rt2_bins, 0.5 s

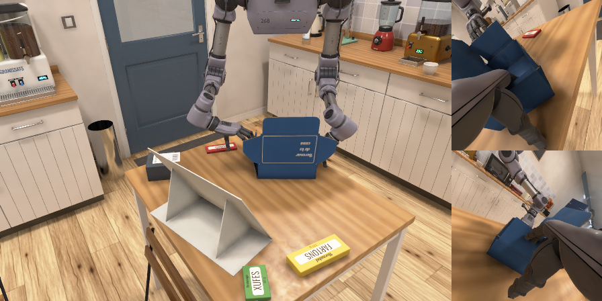R 331 -154 123, -1 38 -93, -3 93 38, 96, tips 15 -10 124, 26 103 125, 5 104 125, -16 104 122, -39 98 105. L 300 154 14, 0 -4 -100, -7 100 -4, 96, tips 15 12 123, 26 -105 124, 5 -106 125, -16 -106 122, -40 -102 103. Base. Camera 1527 -46 810, -85 -12 -51, -12 99 -4

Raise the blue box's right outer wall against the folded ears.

0 125 157 130 128 130 133 37 128 132 128 127 123 128 128 122 128 128 124 128 128 127 128 128 128 128 128 128 128 0 128 128 128 128 128 128 128 128 128 128 128 128 128 128 128 128 128 128
